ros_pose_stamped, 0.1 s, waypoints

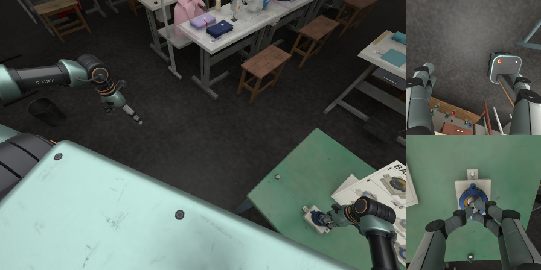R 369 -439 882, 0 0 -100, -89 46 0, 0, tips 0 -9 145, 12 9 146, -12 6 146. L 378 493 1110, 0 0 -100, 0 -100 0, 126, tips 0 75 145, 12 -74 147, -12 -74 147. Base. Camera 114 27 1689, 46 19 -87, 39 -92 0
right_pose: {position: {x: 0.3695, y: -0.4387, z: 0.8819}, orientation: {x: 0.520, y: -0.854, z: 0.001, w: 0.002}}
right_gripper: {position: 0.0000}
right_thumb: {thumb_x: 0.0000, thumb_y: -0.0091, thumb_z: 0.1449}
right_index: {index_x: 0.0115, index_y: 0.0093, index_z: 0.1464}
right_middle: {middle_x: -0.0115, middle_y: 0.0065, middle_z: 0.1459}
left_pose: {position: {x: 0.3775, y: 0.4932, z: 1.1102}, orientation: {x: 1.000, y: 0.000, z: -0.002, w: 0.001}}
left_gripper: {position: 0.1261}
left_thumb: {thumb_x: 0.0000, thumb_y: 0.0751, thumb_z: 0.1454}
left_index: {index_x: 0.0115, index_y: -0.0741, index_z: 0.1465}
left_middle: {middle_x: -0.0115, middle_y: -0.0741, middle_z: 0.1465}
base: {forward: 0.0000, left: 0.0000, turn_left: 0.000}

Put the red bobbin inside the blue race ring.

right_pose: {position: {x: 0.3689, y: -0.4381, z: 0.8726}, orientation: {x: 0.520, y: -0.854, z: 0.006, w: -0.001}}
right_gripper: {position: 0.0007}
right_thumb: {thumb_x: 0.0000, thumb_y: -0.0019, thumb_z: 0.1417}
right_index: {index_x: 0.0115, index_y: 0.0035, index_z: 0.1444}
right_middle: {middle_x: -0.0115, middle_y: 0.0013, middle_z: 0.1436}
left_pose: {position: {x: 0.3777, y: 0.4934, z: 1.1100}, orientation: {x: 1.000, y: 0.000, z: -0.001, w: 0.001}}
base: {forward: 0.0002, left: 0.0001, turn_left: 0.000}
